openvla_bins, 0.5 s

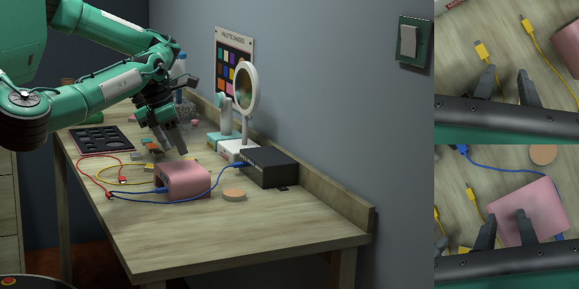R -86 7 1556, 37 87 33, 13 30 -94, 31. L -126 -2 1704, 47 87 13, -30 30 -91, 34. Base. Camera 578, 2 -95 -30

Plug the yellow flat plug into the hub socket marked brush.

158 121 155 126 84 124 71 141 128 144 128 56 105 78 128 128 128
